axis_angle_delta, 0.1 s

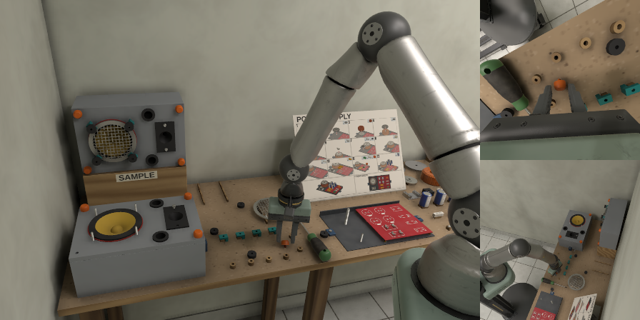R 397 -214 25, 0 0 -100, 97 23 0, 29. Base. Camera 295 597 670, 26 -85 -45, -95 -31 4

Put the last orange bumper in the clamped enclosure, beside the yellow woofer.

position: 0.0 0.0 -0.5; rotation: 0.00 0.00 1.00 3.0
base: 0.0 0.0 0.0
